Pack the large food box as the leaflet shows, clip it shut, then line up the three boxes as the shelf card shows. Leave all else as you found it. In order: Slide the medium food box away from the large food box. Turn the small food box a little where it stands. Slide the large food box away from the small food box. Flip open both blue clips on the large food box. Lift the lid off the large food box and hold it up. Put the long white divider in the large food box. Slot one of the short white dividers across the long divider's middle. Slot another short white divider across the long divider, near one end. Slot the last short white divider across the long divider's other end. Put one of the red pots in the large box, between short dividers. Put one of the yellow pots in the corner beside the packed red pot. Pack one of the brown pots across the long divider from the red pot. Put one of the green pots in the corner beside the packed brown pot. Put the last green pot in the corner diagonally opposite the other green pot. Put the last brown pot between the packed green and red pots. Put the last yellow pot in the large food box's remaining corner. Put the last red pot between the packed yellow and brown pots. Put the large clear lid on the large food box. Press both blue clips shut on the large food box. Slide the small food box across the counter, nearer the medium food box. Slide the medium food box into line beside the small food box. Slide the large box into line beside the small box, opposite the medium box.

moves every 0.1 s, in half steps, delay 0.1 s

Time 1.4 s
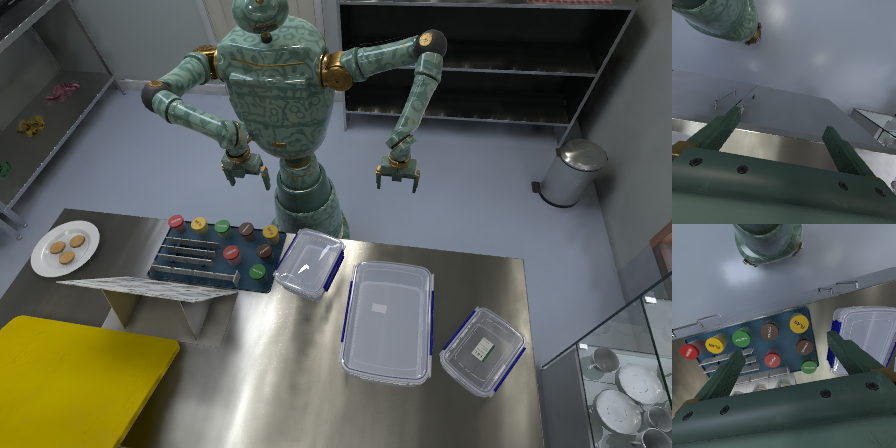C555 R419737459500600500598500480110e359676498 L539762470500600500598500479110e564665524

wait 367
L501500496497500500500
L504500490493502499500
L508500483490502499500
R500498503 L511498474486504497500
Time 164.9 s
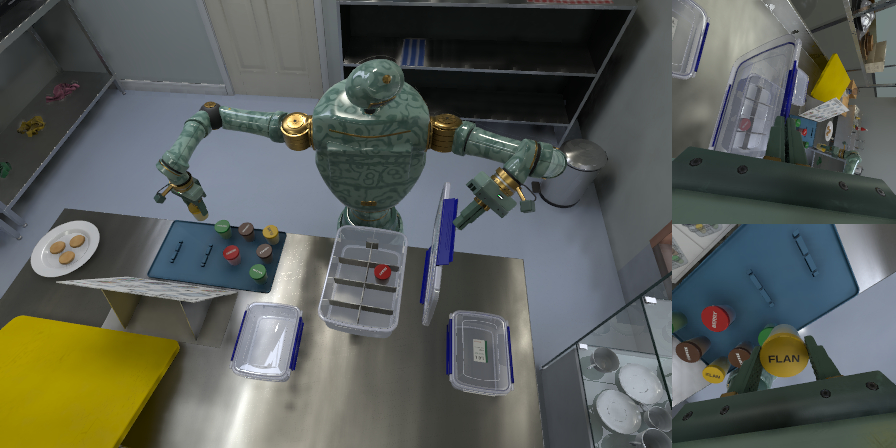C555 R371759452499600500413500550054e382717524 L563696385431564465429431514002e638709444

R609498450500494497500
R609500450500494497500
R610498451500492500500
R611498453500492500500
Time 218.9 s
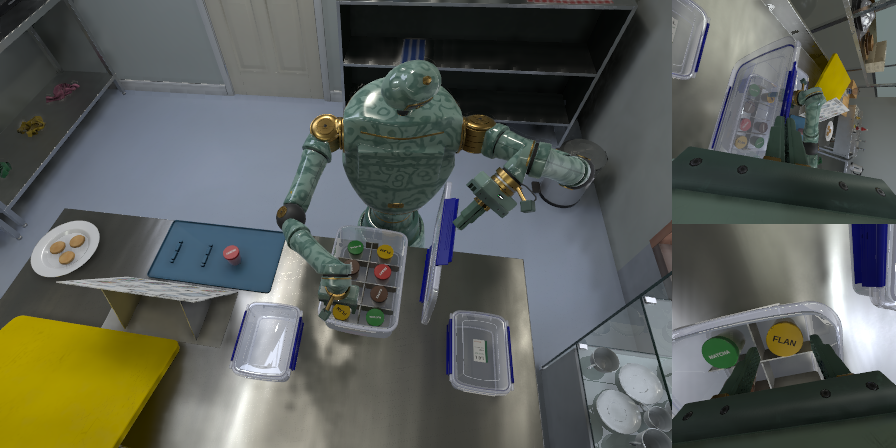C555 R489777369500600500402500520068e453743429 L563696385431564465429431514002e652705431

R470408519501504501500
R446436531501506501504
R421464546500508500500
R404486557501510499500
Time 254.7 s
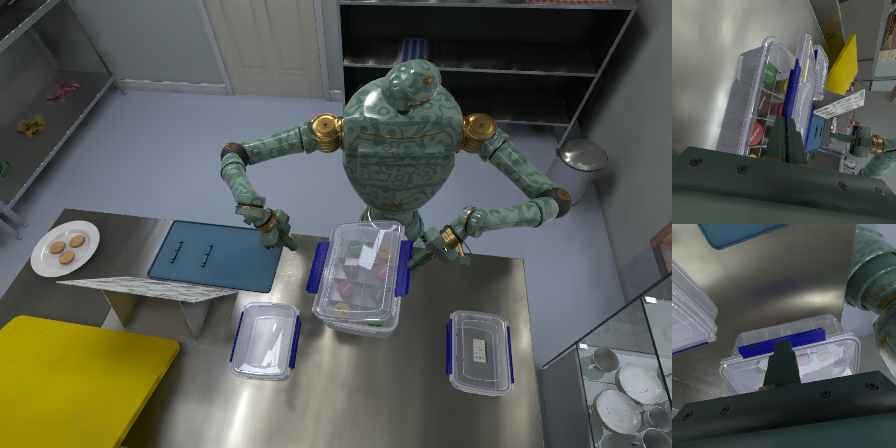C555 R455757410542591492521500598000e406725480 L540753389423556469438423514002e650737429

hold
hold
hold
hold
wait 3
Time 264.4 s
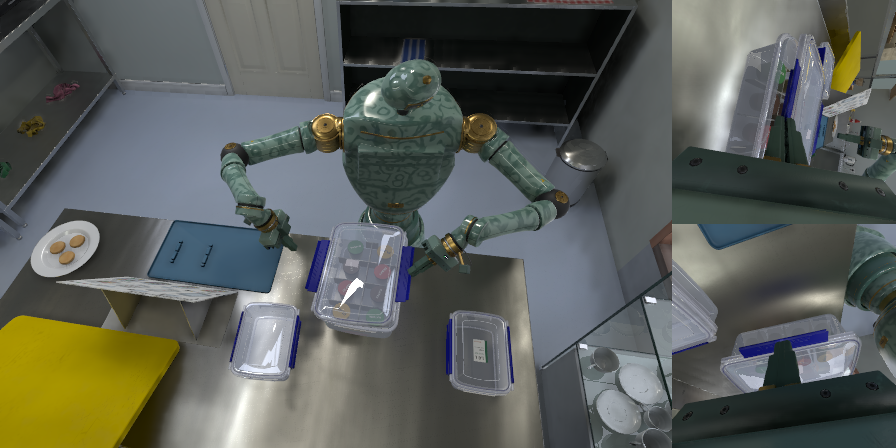C555 R455757410542591492521500598000e406725480 L542762388422555471439422514002e651742431

L513508499
L514502497
L514502497
L514502497
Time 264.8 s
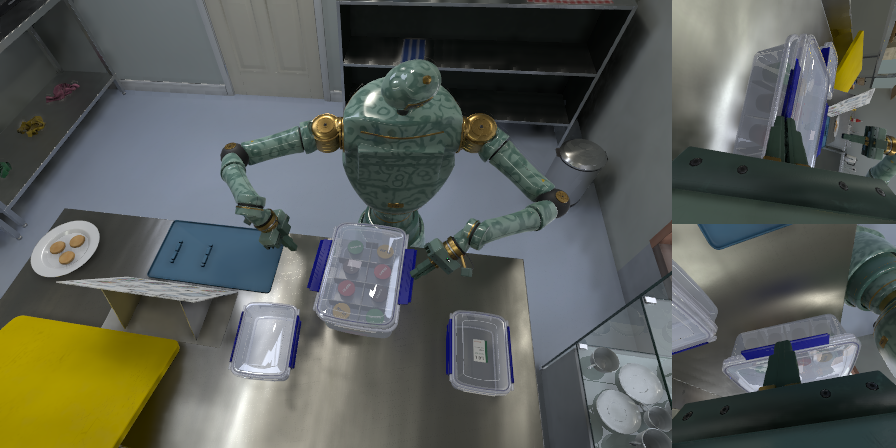C555 R455757410542591492521500598000e406725480 L544765387422555472439422514002e653742433

L513500499
L507504499
L503508500499500501500
L497508500
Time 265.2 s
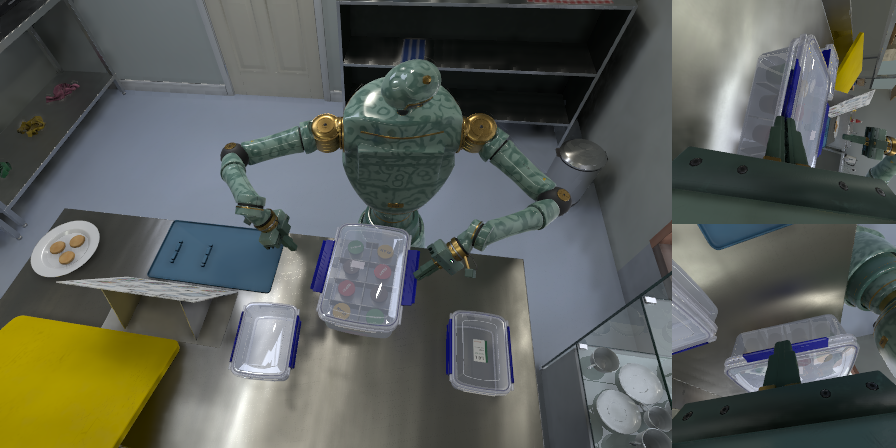C555 R455757410542591492521500598000e406725480 L546766387422555472439422514002e654743434

L493508501
L493508504
L497506503501500501520
hold
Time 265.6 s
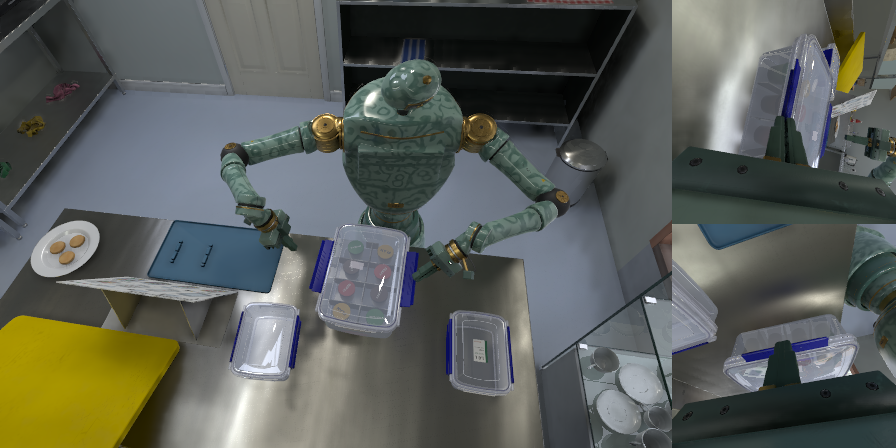C555 R455757410542591492521500598000e406725480 L545768387421555472440421514002e653744434

hold
hold
hold
hold
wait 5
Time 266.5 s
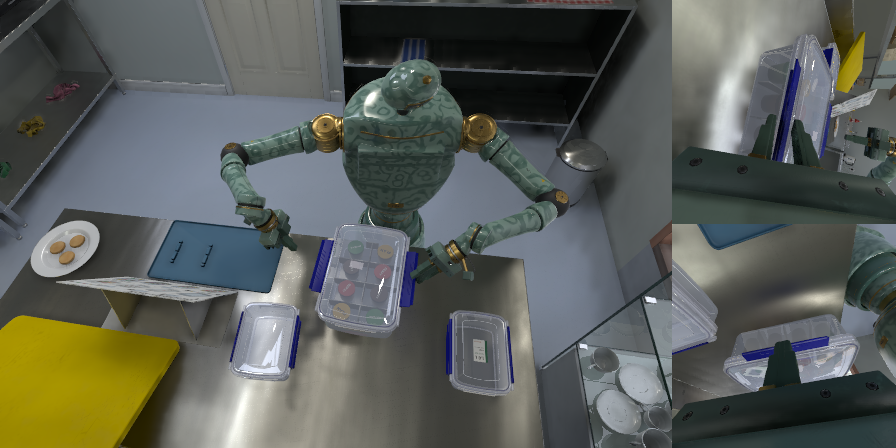C555 R455757410542591492521500598000e406725480 L545768387421555472440421514022e653744434

hold
hold
hold
hold
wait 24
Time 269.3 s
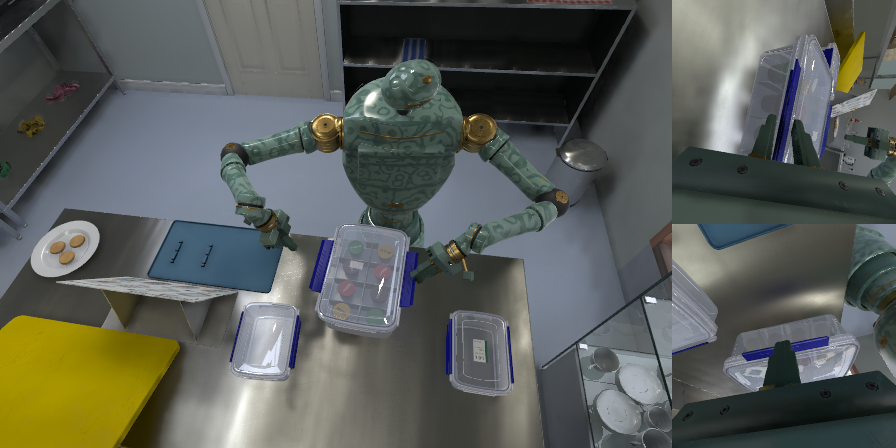C555 R455757410542591492521500598000e406725480 L545768387421555472440421514022e653744434

hold
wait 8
R524508496500500506500 L511480508499500499505
R548516491501500513500 L523460517497500500500
R558518490503500514500 L526454517497500503496
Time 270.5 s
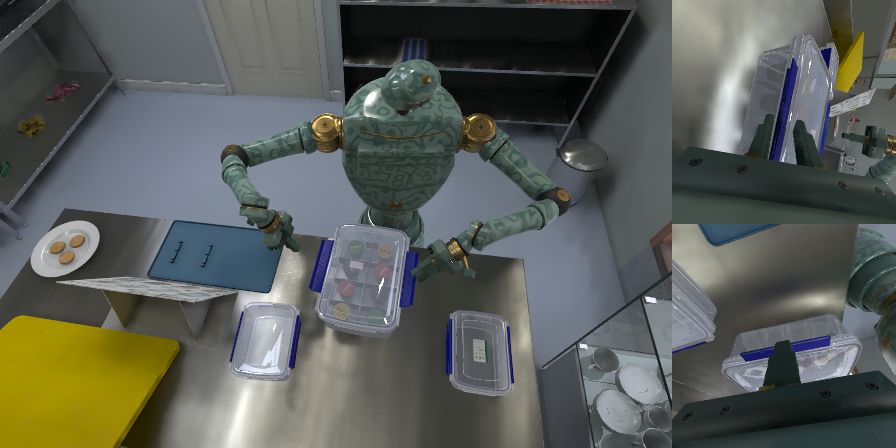C555 R458759409539592492521500598000e407725479 L547765388421555471440421514027e654743435

R557520491501502513500 L520450511497498506481
R554520491501502513500 L509448506500498508500
R554520491501500513500 L501452501500498511494
R544528493501500510500 L494476500501498510500e501494501
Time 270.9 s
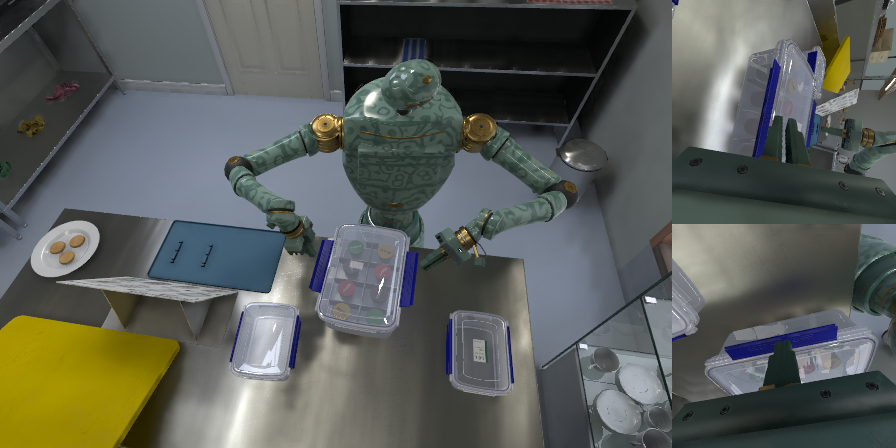C555 R471763407529596493521500598000e411727467 L550754390419550470444418514000e659739438

R530532496500500506500 L484502501501498507500
R516522499 L476524504
L473540504
L473546504
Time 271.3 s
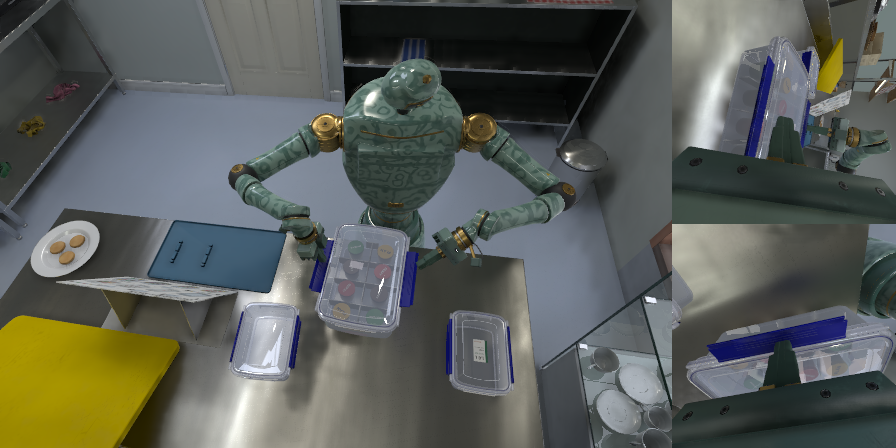C555 R476769406525597494521501598000e414730461 L546756390417547469447416513000e658741437

L476546504
R497504503 L491536494
R494512503 L507528484
R489520503 L511524489
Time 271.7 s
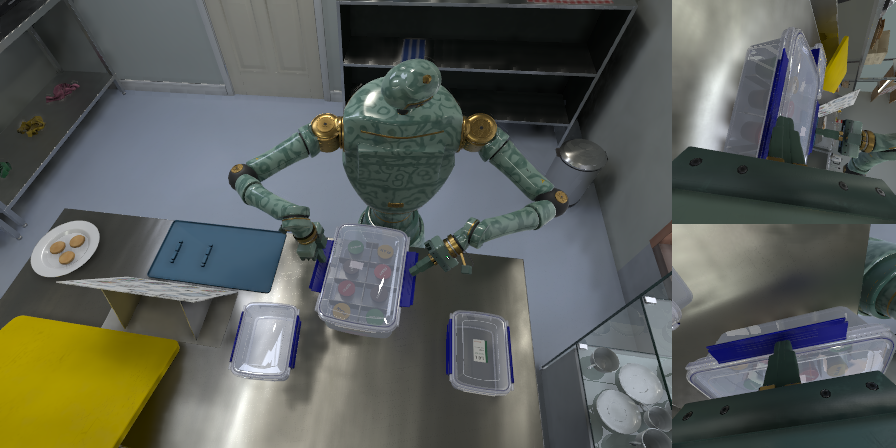C555 R476770406525597494521501598000e414730461 L543765390417547469447416513000e654746436

R483526503 L504524499
R483528503 L496522501
R489526503 L492522503
R499522501 L493526501
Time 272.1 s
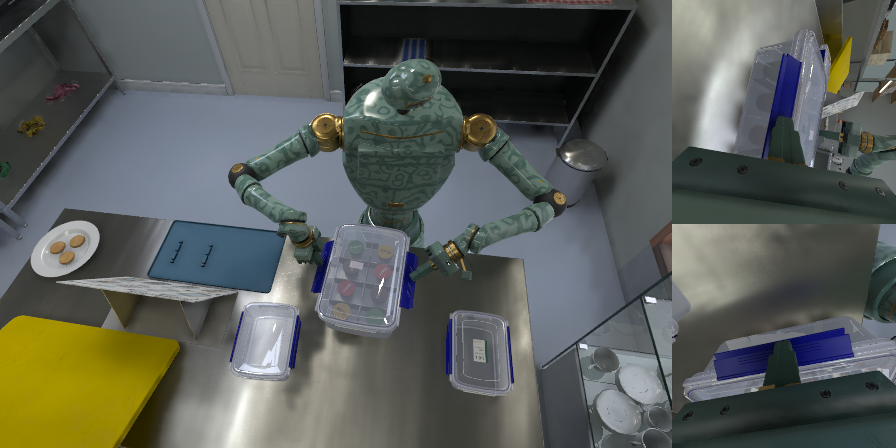C555 R473775406525597494521501598000e413732464 L543771389417547469447416513000e654749437

R508516500 L496530501e497510500
R513514499 L500530503e500508503
R510512499 L501526501
R507508499 L497520503
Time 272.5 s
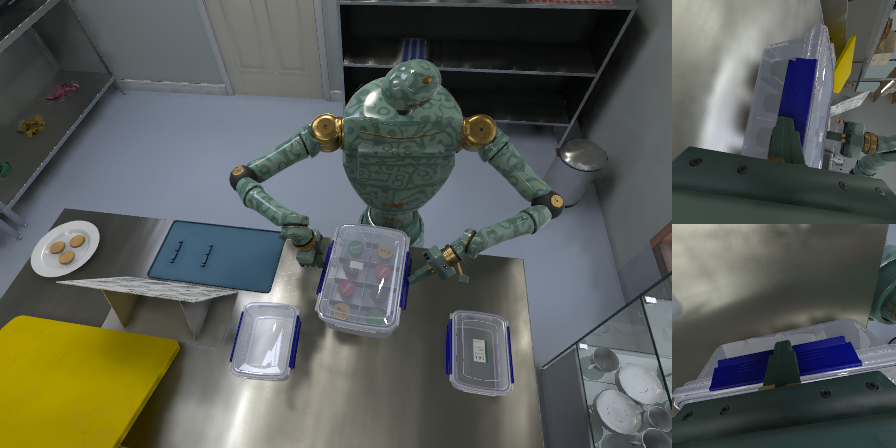C555 R474779406525597494521501598000e413734464 L543777389417547469448416513000e653751438

R510510499 L492514503
R513510499 L489512503
R513510499 L489510503
R508502497 L490500501499500499500
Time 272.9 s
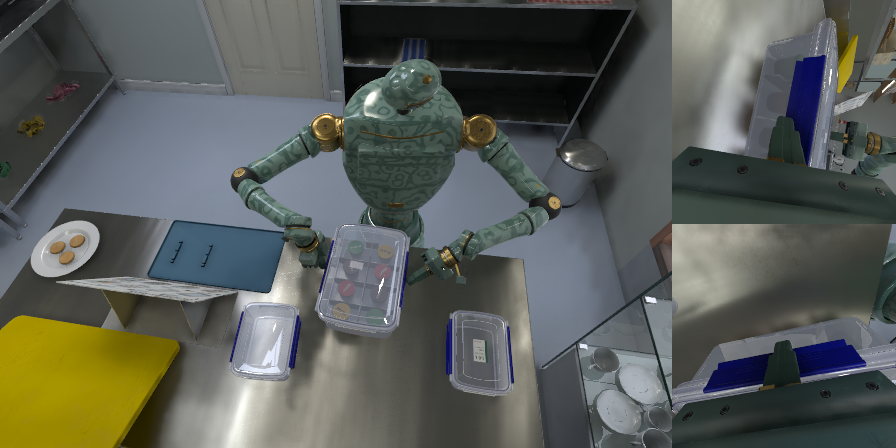C555 R476780406525597494521501598000e414735463 L541779389417547469448416513000e652753438

R511500500 L489498503
R516502499 L487498504
R518504498 L484498504
R520504500 L480498506
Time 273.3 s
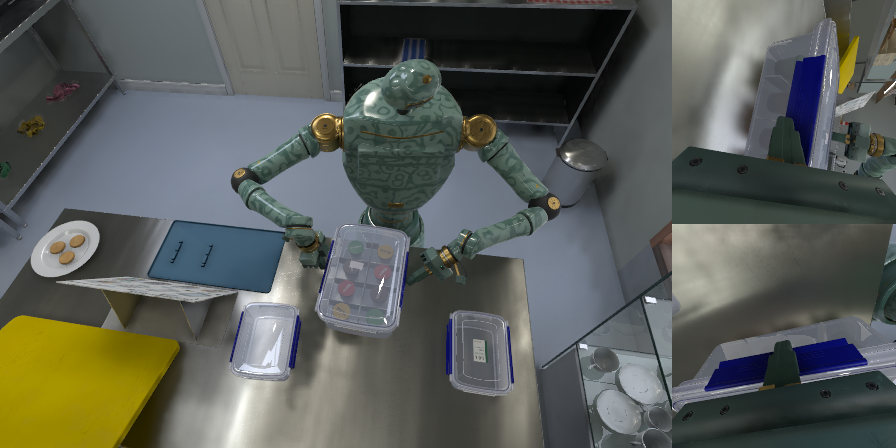C555 R476780405524597493522501598000e415735462 L541779389418548468446417513000e652753438

R523504500 L477498506
hold
R518506501 L482498504
R504500504 L496490501
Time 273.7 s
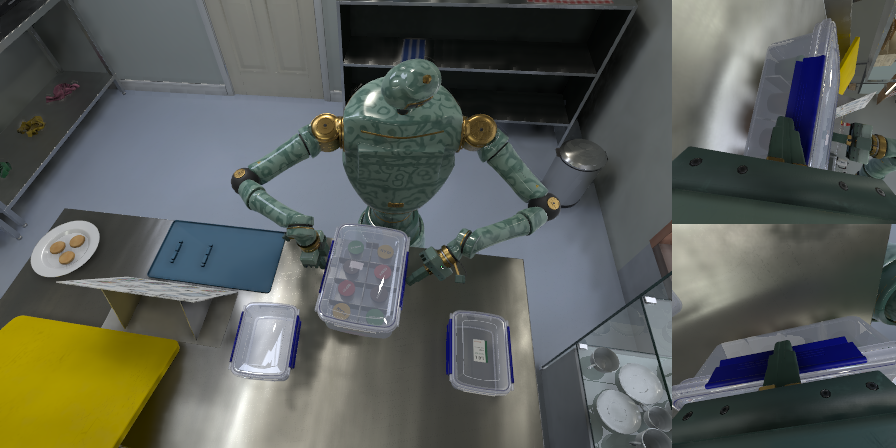C555 R476779405522597493522502598000e415735461 L541779389419548468446417513000e651753438

R486488506 L513478499
R469464509 L531456494
R463446511 L538446496
R476462507 L523462497
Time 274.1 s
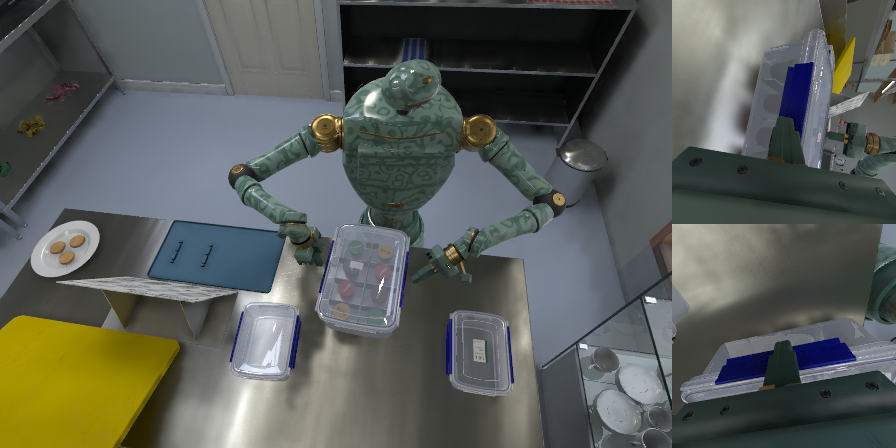C555 R472774407525597494521501598000e413733464 L546773388418547469447416514000e654750438

L507488499
hold
hold
hold
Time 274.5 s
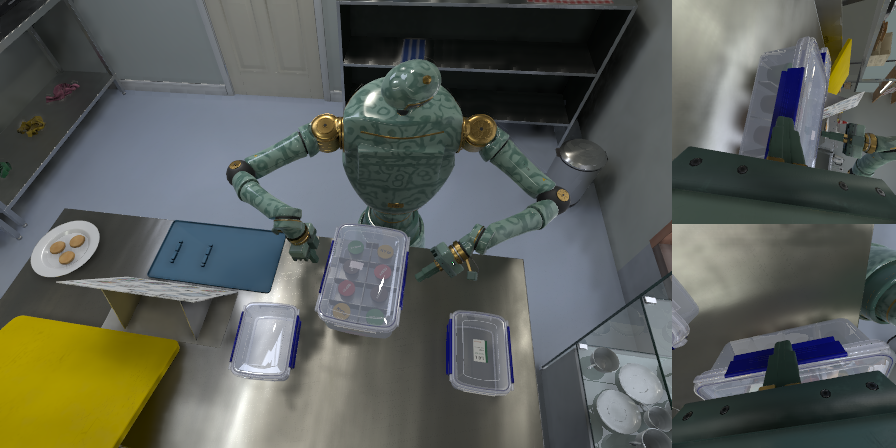C555 R470771407525597494521501598000e412730466 L547770388417547469447416513000e657747439

hold
hold
hold
hold
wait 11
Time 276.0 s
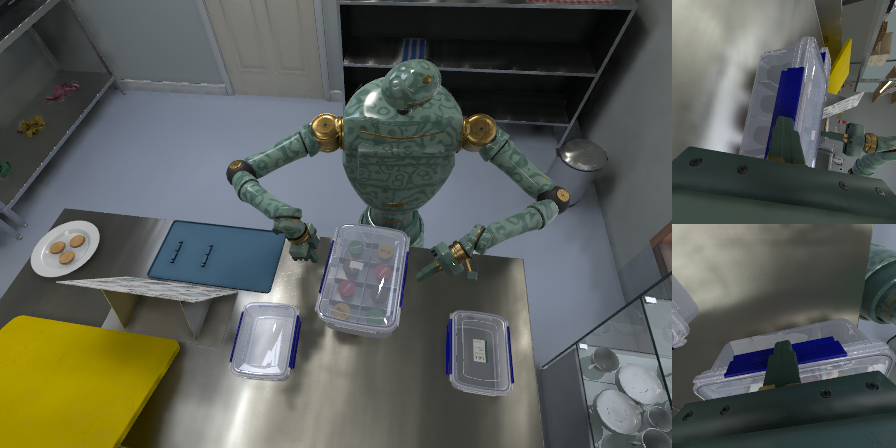C555 R470771407525597494521501598000e412730466 L547770388417547469447416514000e657747439

hold
hold
hold
hold
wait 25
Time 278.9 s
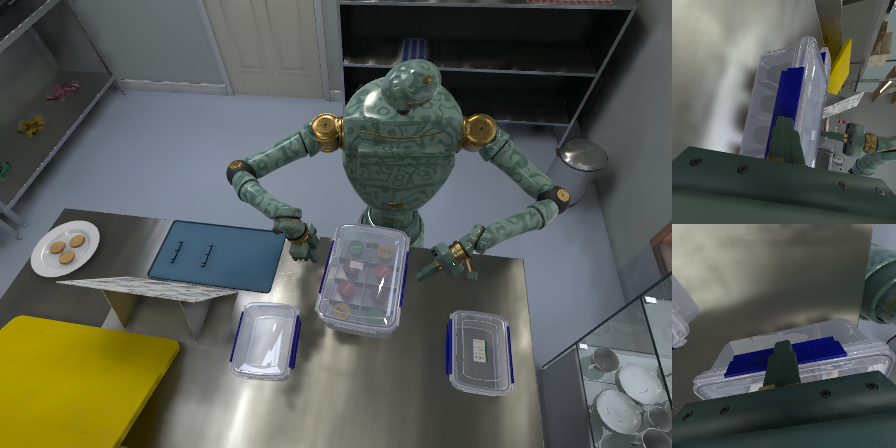C555 R470771407525597494521501598000e412730466 L547770388417547469447416514000e657747439

hold
hold
hold
hold
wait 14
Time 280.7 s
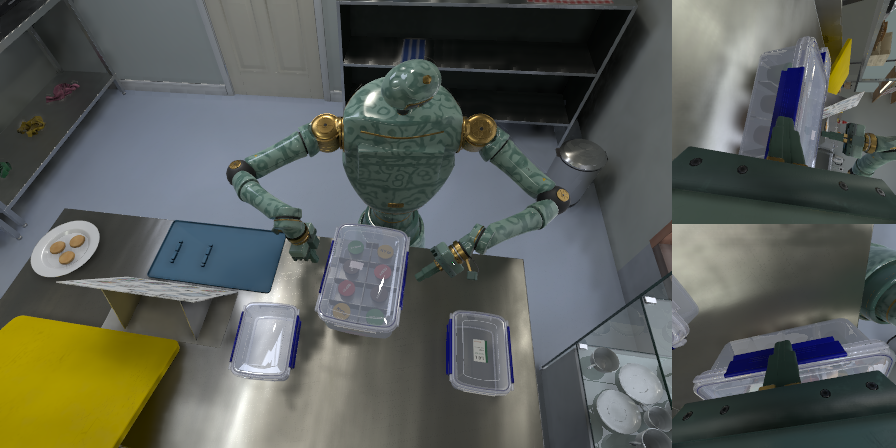C555 R470771407525597494521501598000e412730466 L547770388417547469447416514000e657747439

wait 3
R503466514 L506460503500500497500e506472494
R504438527500498503534 L514426508501504493517e513450490
R504438516497486508500 L537442522501510482500
R504452490493472518540 L561470535503518469535
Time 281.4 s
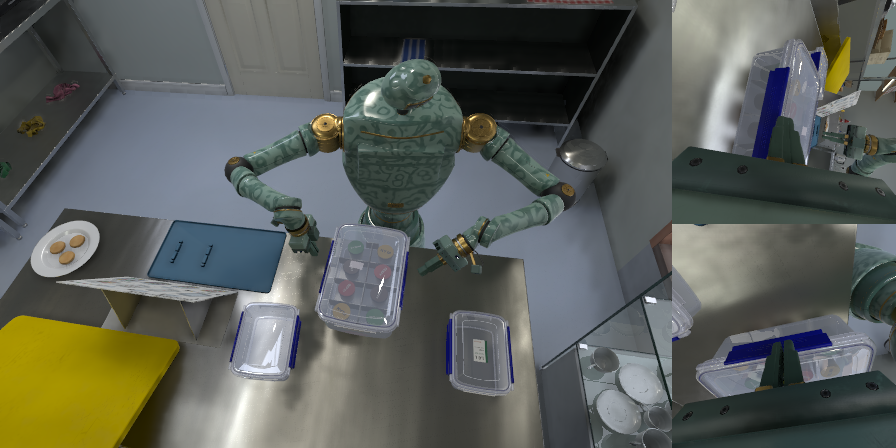C555 R470763410524597494519502598019e411727467 L550761389419551471444419515012e658742438

R504472456490460527540 L579490542503522460500
R501486431487450533540 L592500549504526453519
R500496421485446535526 L596504550504526450500
R498504417483446537500 L596504553504526450519
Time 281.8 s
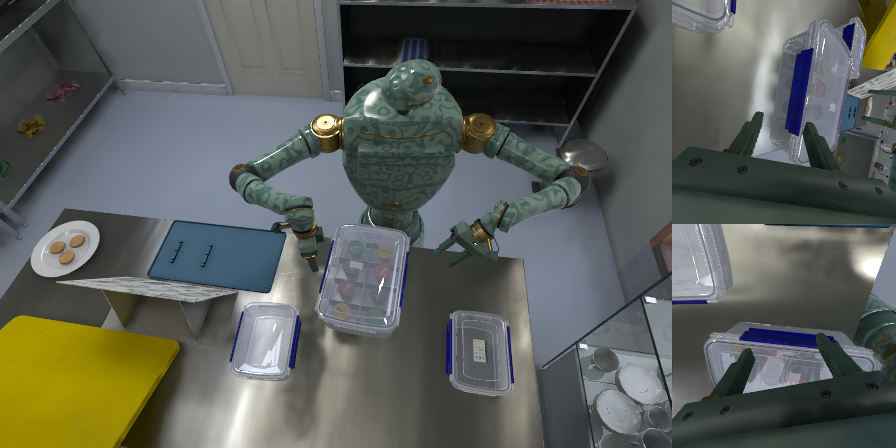C555 R471758399505599491485510598096e417724455 L568759398435574484424440525054e665730443

R498506417483446537500 L596504553504526450500
R500508415482446535500 L598502552504526450518
R502510415482446535500 L598500549505526449500
R502510415482446535500 L598500549505526449519
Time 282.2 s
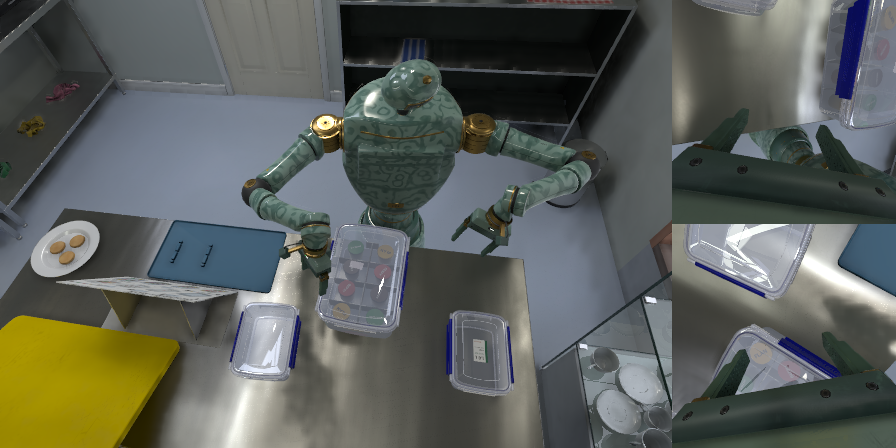C555 R470759380485596477443511582098e428727443 L590760409464593494414470540091e670721449

R501510414482446535500 L601500549505526449500
R502510421483450534500 L594498545504524453500
R501506450489468523500 L558498529504516470500
hold
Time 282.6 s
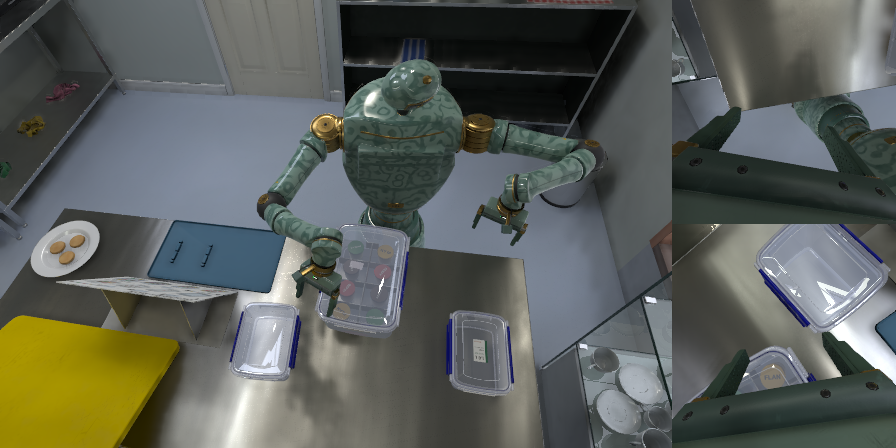C555 R471761363474588460416500554098e439736436 L610759419497600499417498555110e673716455

hold
R499500501497500500500
L501500501
hold
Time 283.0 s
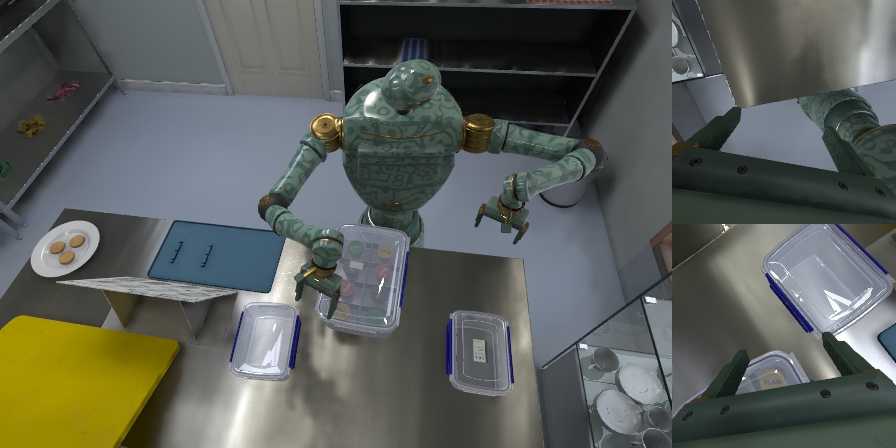C555 R471762362474587458415499552098e439738436 L611759419499600500417499556110e673716455

hold
B500500501
B500500508
B500500519
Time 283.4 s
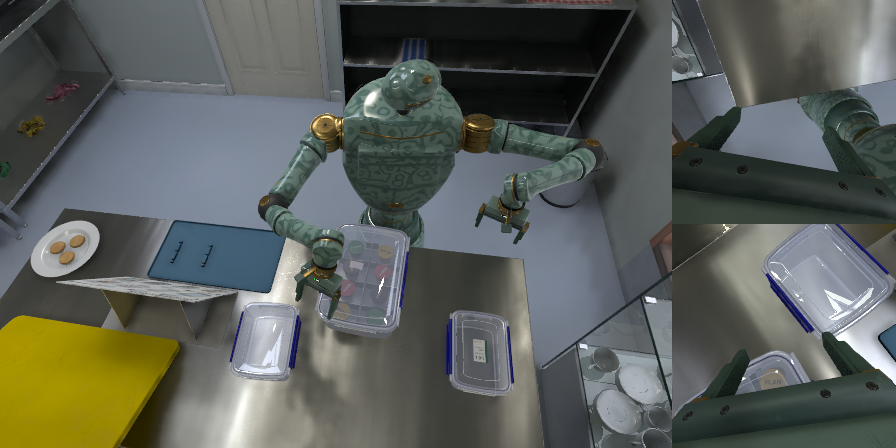C555 R471762362474587458414499552098e439738435 L611759419499600500417499556110e673716455

B500500531
B500500541
B500500551
B500500560
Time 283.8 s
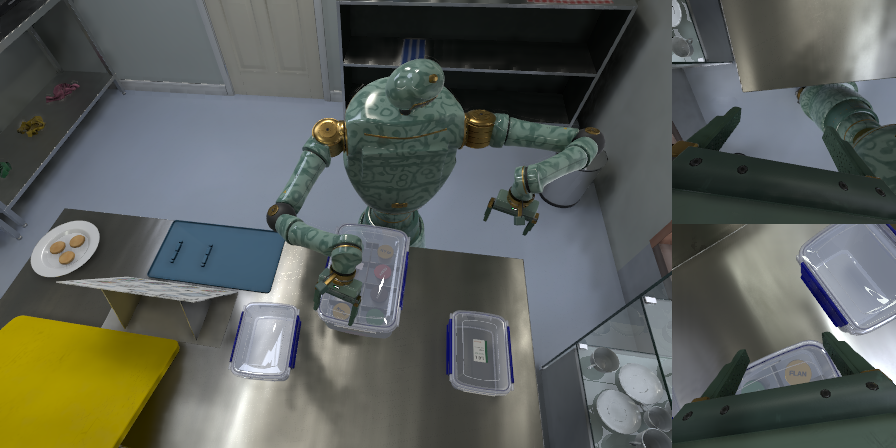C555 R488762355479587455409499542098e447738426 L621759427499600500412499547110e678716467

B500500566
B500499571
B501499574
B501500575
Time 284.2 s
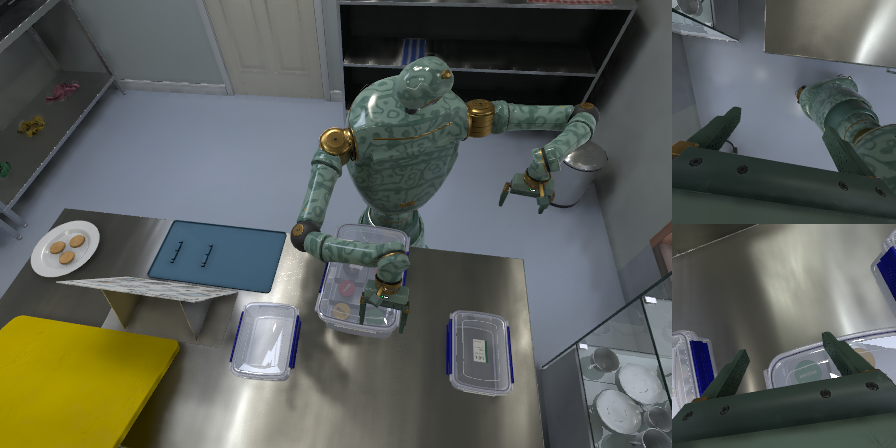C555 R522762347488587452403499522098e466738409 L638759445499600500404499527110e684716495

R500498500 B500500575
B500500572
B500500567
B500500561
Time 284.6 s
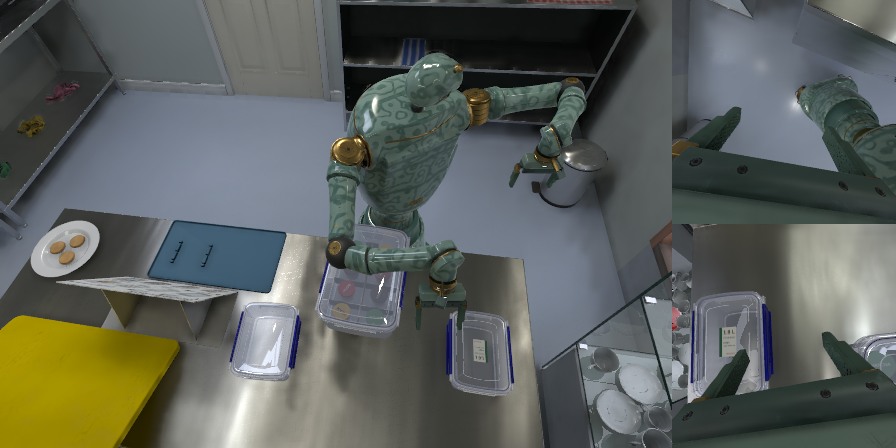C555 R561761346500587450400499500098e492738393 L651759468499600500400499505110e685716527

B500500552
B500500542
B500500532
B500500521
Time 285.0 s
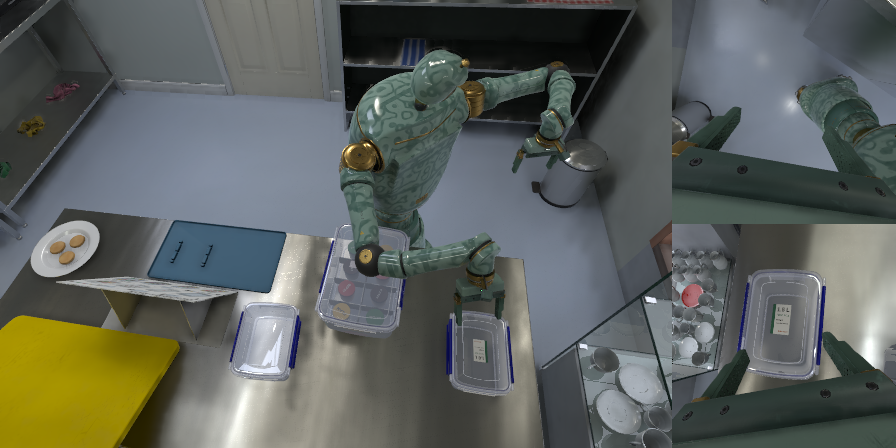C555 R586761350507587451401499485098e513738386 L656759485499600500401499490110e680716551

hold
hold
hold
hold
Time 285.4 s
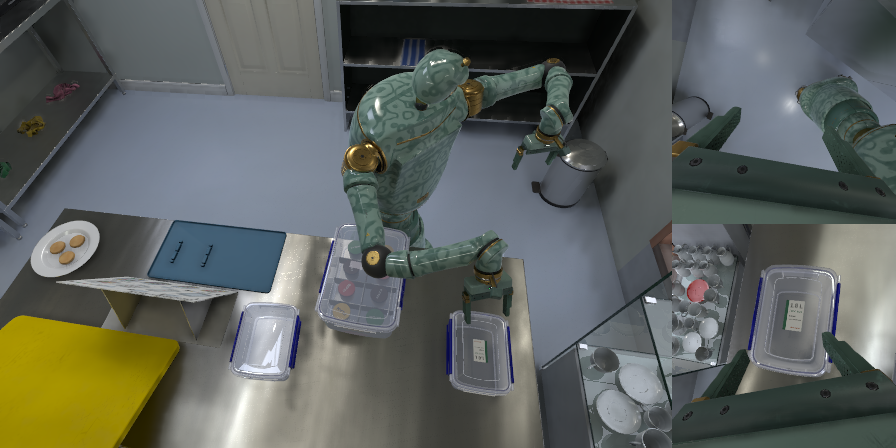C555 R590762351508587451402499482098e517738385 L657759487499600500401499487110e679716556

hold
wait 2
R497536494
R497570489
R496576490499500499500
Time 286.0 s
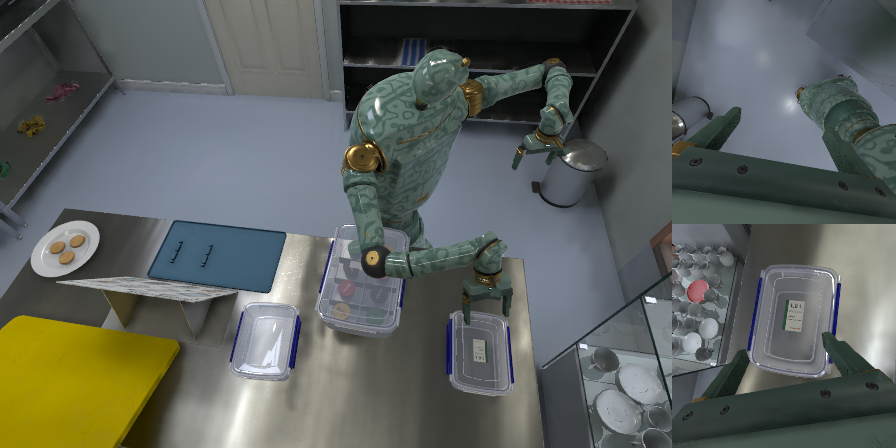C555 R589765351508587451402499482098e517740386 L657759487499600500401499487110e679716555

R497562494
R500546500
R500536503
R499522501
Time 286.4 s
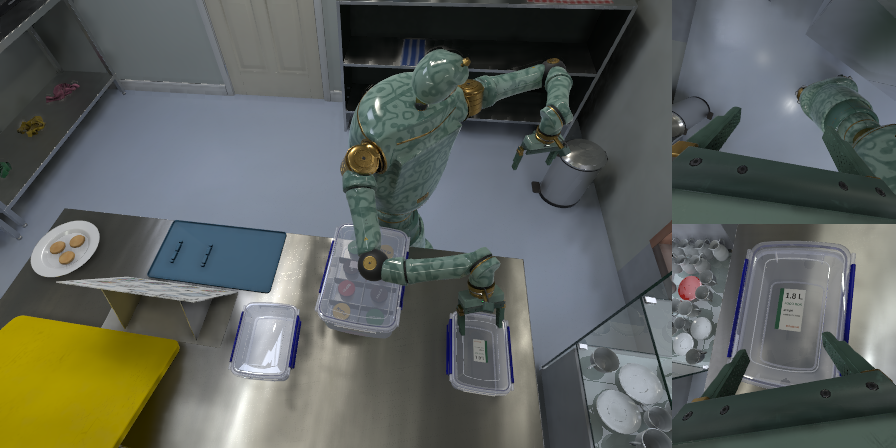C555 R589779349509586451402500482098e515747388 L657759487499600500401499487110e679716555

R496518499
R480518489
R465518476503500500500
R453518468
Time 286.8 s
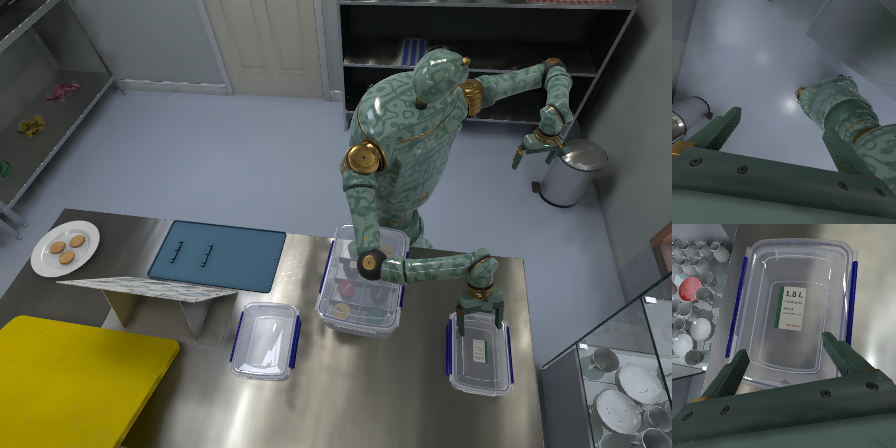C555 R588779349509586449402500482098e513748388 L657760488499600500401499487110e679716556

R452518466500500500500
R450518465
R449518463
R442518459500502500500
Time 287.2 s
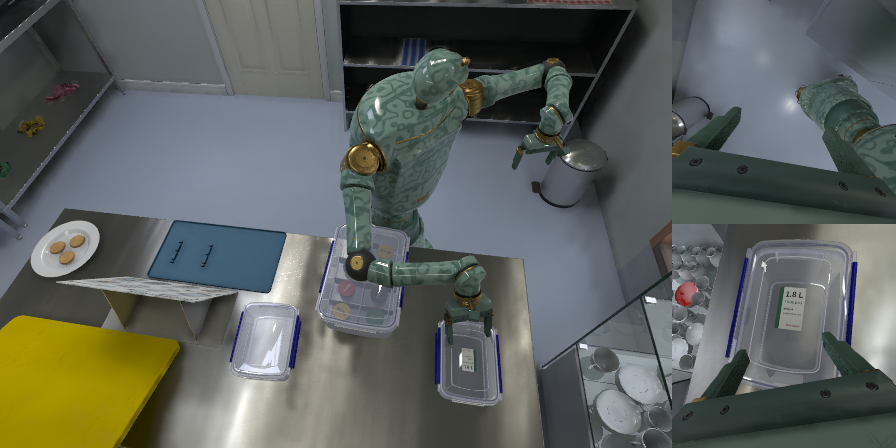C555 R579779342509585448402500482098e505747387 L657759488499600500401499487110e679716556

R433518456
R428518457500500500500
R423518452500500500500
R422518454500502500500
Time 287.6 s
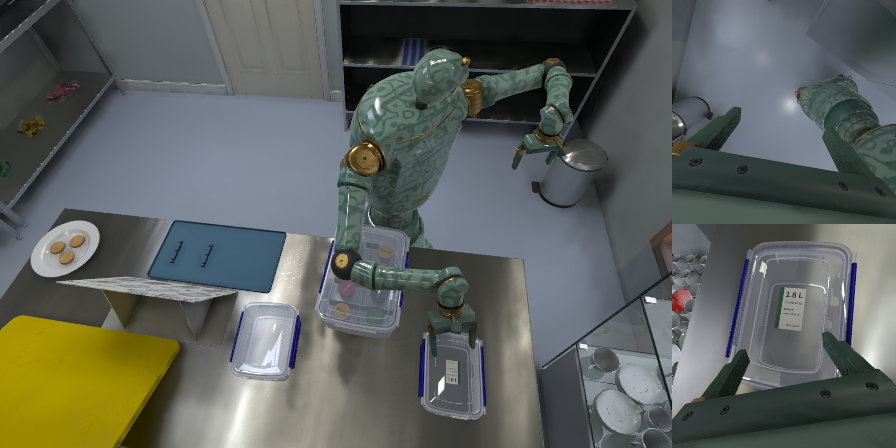C555 R566779334510584447402500481098e494746388 L657759488499600500401499487110e679716555

R419518454500502500500
R419518454500502500500
R419518457499502499500
R419518457
